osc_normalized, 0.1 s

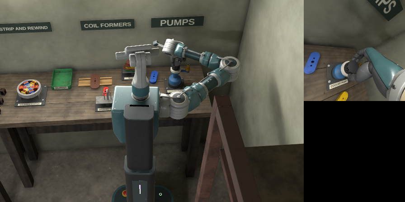R 536 -180 166, 0 -1 -100, 86 -51 0, 44, tips 14 15 125, 23 75 126, 7 74 125, -10 43 56, -22 42 51. Base. Camera -1061 -72 1545, 69 1 -73, 3 -100 1

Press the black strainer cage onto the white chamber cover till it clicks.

[-0.004, 0.002, 0.025, 0.000, 0.000, 0.000, -0.27, 0.000, 0.006, 0.003, -0.001, 0.007, 0.000, -0.003, 0.011, 0.000, 0.000, -0.001, 0.011, 0.001, -0.001, 0.014, 0.000, 0.000, 0.000]
